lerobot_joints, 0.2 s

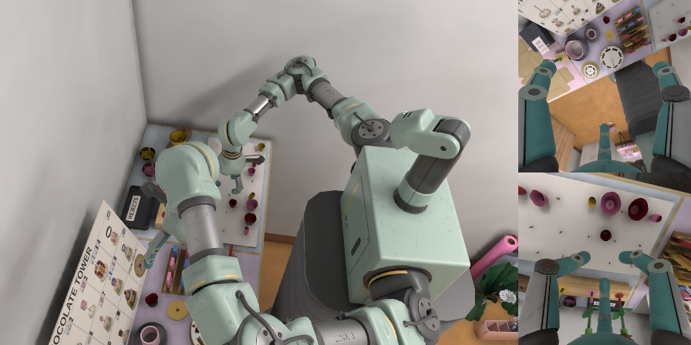R joints 63 66 -85 118 99 -93 14, 386 -342 143, 0 0 -100, 39 92 0, 49, tips 0 -32 147, 28 16 147, -28 16 146. L joints 123 26 -94 96 -100 120 -60, 446 99 520, 0 0 -100, 0 -100 0, 142, tips 0 82 147, 71 -41 147, -71 -41 147. Torso joints 498. Base. Camera 381 515 1291, -6 -62 -78, -99 -4 11
{"right_j1.pos": 63.3, "right_j2.pos": 66.5, "right_j3.pos": -84.8, "right_j4.pos": 118.1, "right_j5.pos": 98.9, "right_j6.pos": -93.3, "right_j7.pos": 13.9, "right_grip.pos": 34, "right_thumb_x.pos": 0.0, "right_thumb_y.pos": -32.5, "right_thumb_z.pos": 146.7, "right_index_x.pos": 28.2, "right_index_y.pos": 16.3, "right_index_z.pos": 146.5, "right_middle_x.pos": -27.7, "right_middle_y.pos": 16.0, "right_middle_z.pos": 146.3, "left_j1.pos": 123.1, "left_j2.pos": 26.2, "left_j3.pos": -94.1, "left_j4.pos": 96.3, "left_j5.pos": -100.2, "left_j6.pos": 120.0, "left_j7.pos": -59.8, "left_grip.pos": 100, "left_thumb_x.pos": 0.0, "left_thumb_y.pos": 82.0, "left_thumb_z.pos": 146.6, "left_index_x.pos": 71.1, "left_index_y.pos": -41.0, "left_index_z.pos": 146.5, "left_middle_x.pos": -71.1, "left_middle_y.pos": -41.0, "left_middle_z.pos": 146.5, "t1.pos": 498.4, "forward.pos": 0.0, "left.pos": 0.0, "turn_left.pos": 0.0}

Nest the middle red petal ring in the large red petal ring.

{"right_j1.pos": 58.4, "right_j2.pos": 65.5, "right_j3.pos": -87.6, "right_j4.pos": 125.9, "right_j5.pos": 90.4, "right_j6.pos": -91.6, "right_j7.pos": 33.3, "right_grip.pos": 34, "right_thumb_x.pos": 0.0, "right_thumb_y.pos": -31.8, "right_thumb_z.pos": 146.6, "right_index_x.pos": 28.2, "right_index_y.pos": 16.4, "right_index_z.pos": 146.4, "right_middle_x.pos": -27.9, "right_middle_y.pos": 16.0, "right_middle_z.pos": 146.3, "left_j1.pos": 123.1, "left_j2.pos": 26.2, "left_j3.pos": -94.1, "left_j4.pos": 96.2, "left_j5.pos": -100.3, "left_j6.pos": 120.0, "left_j7.pos": -59.8, "left_grip.pos": 100, "left_thumb_x.pos": 0.0, "left_thumb_y.pos": 82.0, "left_thumb_z.pos": 146.6, "left_index_x.pos": 71.1, "left_index_y.pos": -41.0, "left_index_z.pos": 146.5, "left_middle_x.pos": -71.1, "left_middle_y.pos": -41.0, "left_middle_z.pos": 146.5, "t1.pos": 498.4, "forward.pos": 0.0, "left.pos": 0.1, "turn_left.pos": 0.0}
